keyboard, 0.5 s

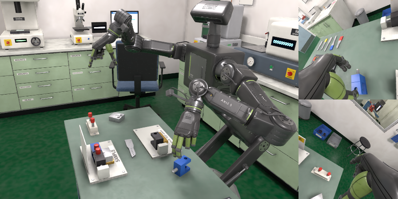R -208 303 1101, 0 100 0, -94 0 -33, 72, tips 15 -12 123, 15 105 124, 6 43 75, -10 40 66, -21 39 60. L 122 511 741, 1 100 1, 44 -1 90, 58, tips 15 -10 124, 24 -83 125, 7 -83 125, -10 -40 66, -21 -40 60. Base. Camera 611, 1 40 92, 100 -2 0

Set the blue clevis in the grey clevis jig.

L> a1 f6 s2 q20
